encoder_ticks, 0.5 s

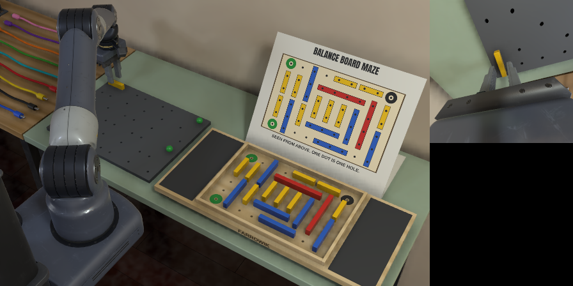R joints -36 69 41 0 71 127, 576 370 53, 0 -1 -100, -100 1 0, 26. Torso joints 525. Base. Camera -458 -754 1130, 60 42 -68, 56 -83 -2
1642,2832,2513,2045,2851,3489,26,525,0,0,2048

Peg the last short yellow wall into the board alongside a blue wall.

1643,2851,2516,2045,2829,3488,26,525,0,0,2048
